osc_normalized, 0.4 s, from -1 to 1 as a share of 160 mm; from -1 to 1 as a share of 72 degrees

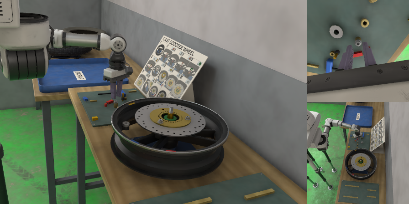R 583 311 58, 0 0 -100, -86 -52 -1, 24. Base. Camera 249 -801 541, 38 83 -40, 92 -38 8

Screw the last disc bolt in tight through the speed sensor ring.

[-0.004, 0.000, -0.113, -0.007, 0.000, -0.007, 0.57, 0.000, 0.000, 0.000]
